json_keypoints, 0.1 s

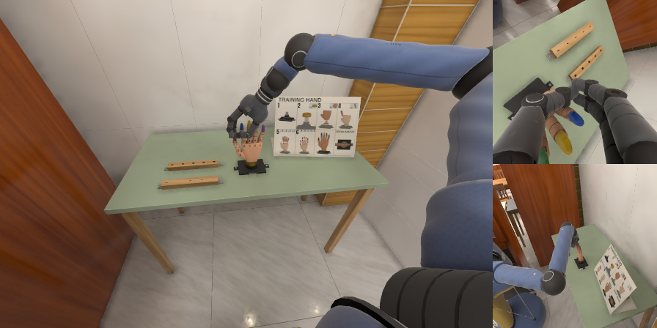R 748 -188 203, 27 51 -82, 69 49 53, 0, tips 0 -4 175, 15 3 176, -15 7 177. Base. Head -18 39. Camera 136 -33 564, 73 -24 -64, -32 -95 0
{"arm": {"points": [716.5, -248.8, 301.4, 741.5, -192.6, 197.8, 755.4, -182.9, 208.4], "thumb": [0.0, -4.4, 174.6], "index": [15.2, 3.3, 175.8], "middle": [-15.2, 7.2, 176.9]}, "base": [0.0, 0.0, 0.000], "head": [-0.322, 0.685]}

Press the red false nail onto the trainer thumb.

{"arm": {"points": [719.6, -248.9, 298.8, 744.1, -192.4, 195.3, 757.9, -182.6, 205.9], "thumb": [0.0, 20.6, 159.0], "index": [15.2, -14.3, 165.8], "middle": [-15.2, -15.6, 164.1]}, "base": [0.0, 0.1, 0.000], "head": [-0.320, 0.685]}
